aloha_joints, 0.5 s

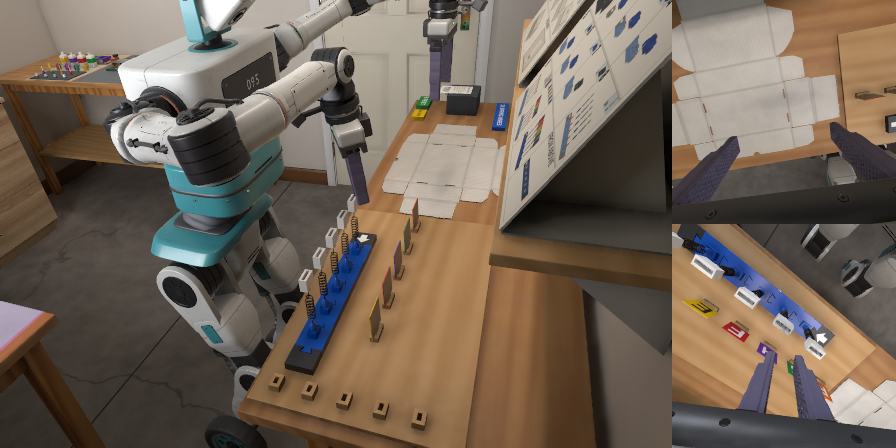R joints 104 31 -90 115 -83 87 53, 397 -69 209, 12 8 -99, -52 85 0, 26. L joints 122 58 -106 90 -73 102 -149, 466 362 284, 0 0 -100, 0 -100 0, 128. Torso joints 361. Base. Camera 692 -838 700, -35 75 -56, 93 37 -8
[2.131, 1.019, -1.848, 1.563, -1.283, 1.776, -2.606, 1.00, 1.811, 0.544, -1.564, 2.012, -1.440, 1.514, 0.927, 0.21, 0.361, 0.000, 0.000, 0.000]

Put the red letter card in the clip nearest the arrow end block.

[2.130, 1.019, -1.849, 1.564, -1.283, 1.775, -2.606, 1.00, 1.730, 0.616, -1.578, 1.888, -1.452, 1.526, 0.361, 0.21, 0.361, 0.000, 0.000, 0.000]
